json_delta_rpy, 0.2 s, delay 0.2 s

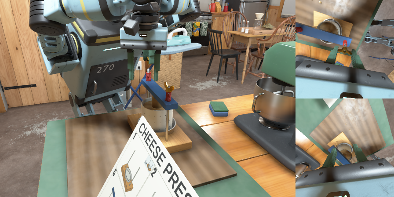R 616 -209 282, -2 -1 -100, -70 -72 2, 52. L 459 -64 270, 1 1 -100, -96 29 0, 40. Base. Camera 1060 -555 476, -71 57 -42, 63 78 0

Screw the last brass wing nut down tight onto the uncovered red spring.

{"left": {"position": {"x": 0.3, "y": -0.1, "z": -6.9}, "grip": 0.28}}
